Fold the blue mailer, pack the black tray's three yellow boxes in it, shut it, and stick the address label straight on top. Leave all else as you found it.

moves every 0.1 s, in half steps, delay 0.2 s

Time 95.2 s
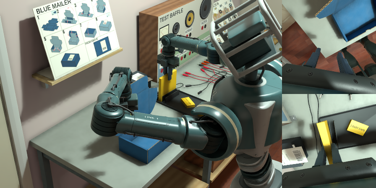C530 R537736704500600500576500435016e586674648 L484711558500600500599500513050e477653484

R500496500
R500482500
R500462502
R500436500
R500422500e502456500
R500428500500500500497e500460496
R500448500e496474494
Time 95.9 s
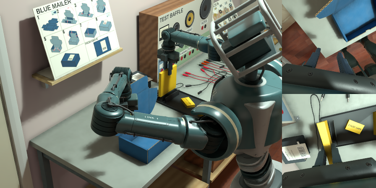C530 R537722704500600500576500435016e587668649 L484711558500600500599500513050e477653484

R500474498e498490498
Re500494500 L500498500
hold
hold
hold
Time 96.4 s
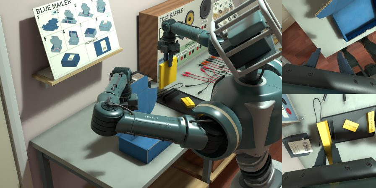C530 R537717704500600500576500435016e587664648 L484711557500600500599500513050e477653484

hold
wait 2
R506498496500494500500
R515494485500486500500
R530488470500474500500
R543484455500462500500e603476532
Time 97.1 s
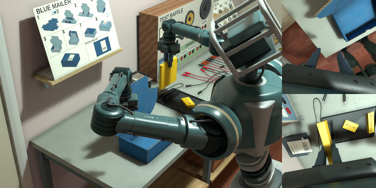C530 R538717703500600500579500439016e592664650 L484711557500600500599500513050e477653484

R554480440498450500500
R559480425498440500500
R550480414498438500500
R537484405498438500500
R518490396498442498500
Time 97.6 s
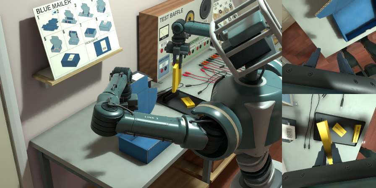C530 R550711684499600500599501484016e618660656 L484711557500600500599500513050e477653484

R504494389500444498500e528490498
R494498388500446498500 Le502492502
R491500386498448500500
R487500385498448500500
R488500389498448500500
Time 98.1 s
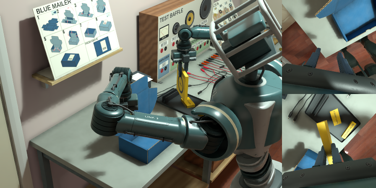C530 R550710658500600501596500528016e625658656 L484711557500600500599500513050e477652484

R478500393498450500500
R466502400496454500500
R449504408492464505500
R435504409489472509500e429494489
R423504413489478511500e425494486
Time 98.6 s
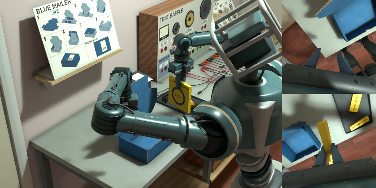C530 R541711629498600497575504566016e614658656 L484711557500600500599500513050e477652484

R418502418489480511500e418500480
R416506420487480513500e422508478 L500500500
R418510422485482513500
R422514426479488518500
R427520431474496522500
